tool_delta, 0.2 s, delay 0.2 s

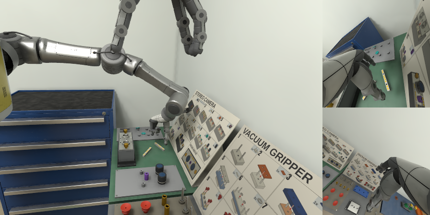R -10 11 340, 0 100 0, 98 0 19, 104, tips 9 -10 133, 25 112 135, 7 113 135, -11 113 131. L 9 457 883, -3 100 1, 65 3 -76, 62, tips 10 3 134, 16 -104 135, 7 -47 80, -11 -43 71. Base. Camera 509, 1 32 95, 100 -4 0

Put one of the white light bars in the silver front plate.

R500500500 L507500519500502506501t500500500i500500500m500500500r500500500 B500500500
